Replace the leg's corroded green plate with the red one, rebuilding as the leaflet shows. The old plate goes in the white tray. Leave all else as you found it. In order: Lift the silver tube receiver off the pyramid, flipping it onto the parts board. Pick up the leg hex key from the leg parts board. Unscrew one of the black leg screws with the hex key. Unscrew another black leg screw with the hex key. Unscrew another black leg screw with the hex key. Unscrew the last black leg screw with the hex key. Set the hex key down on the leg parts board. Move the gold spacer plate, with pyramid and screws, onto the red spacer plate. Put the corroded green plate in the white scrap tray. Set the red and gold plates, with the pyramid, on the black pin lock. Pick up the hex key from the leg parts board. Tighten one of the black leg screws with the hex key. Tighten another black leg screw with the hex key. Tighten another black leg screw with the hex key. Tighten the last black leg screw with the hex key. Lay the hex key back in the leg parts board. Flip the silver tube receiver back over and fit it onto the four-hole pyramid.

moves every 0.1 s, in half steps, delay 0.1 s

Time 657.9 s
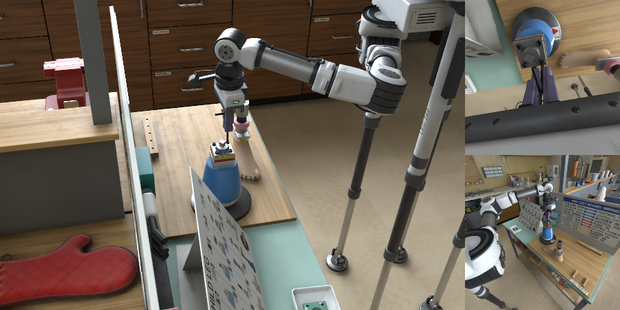C539 R504710534500600501505499600004e591670513

R500504502500624502500e500498500
R500504502500624502500e504490501
R500504502500624500500
R500504502500622500500e494516499
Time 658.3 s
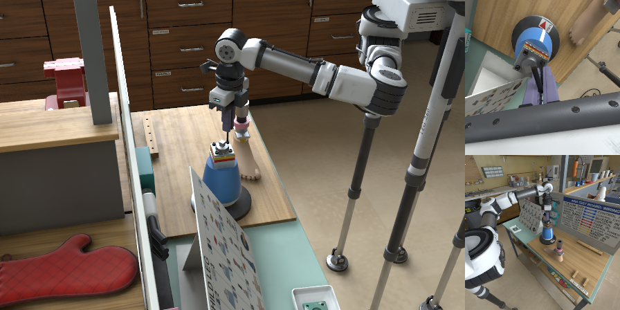C539 R504710534499600501578500562004e591670513

R500504502500622500500e502496500
R500504502500622500500e506488501
R500504502500622500500e500500500
R500504502500622500500
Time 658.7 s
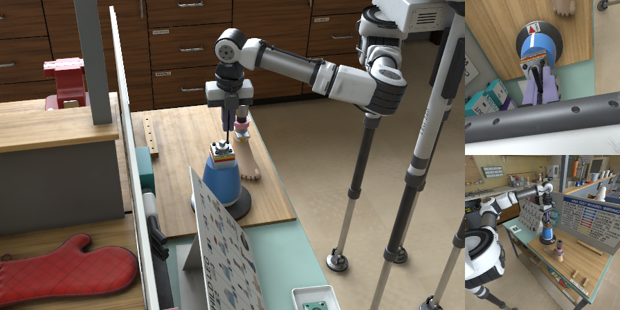C539 R504710534500600501599500484004e591669513

R500504502502622500500e500508498
R502504500502622502500e508490500
R502504502502622502500e506494499
R500504502500622500500
